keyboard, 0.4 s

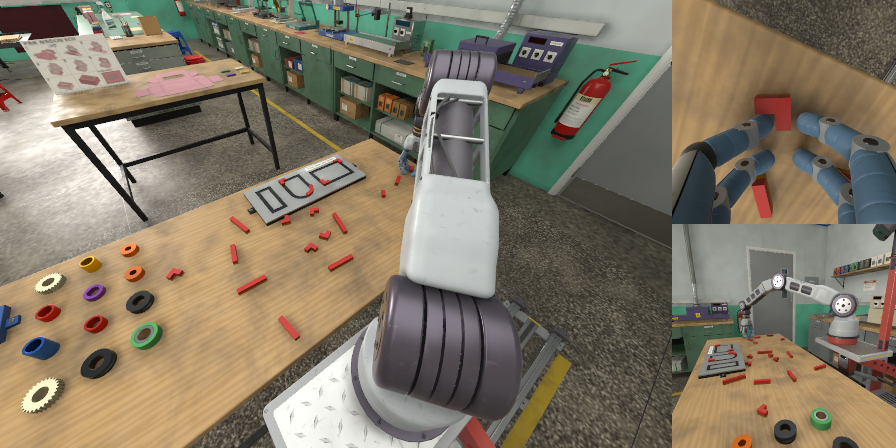R 298 554 804, -2 100 -3, 88 0 -48, 19, tips 18 -16 147, 18 19 146, -18 15 147, -18 -17 147. Base. Head -36 47. Camera 574, 0 74 68, 100 0 0

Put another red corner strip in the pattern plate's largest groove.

> x13 thumb 0 6 0 index 0 -5 0 middle 0 -7 0 ring 0 6 0
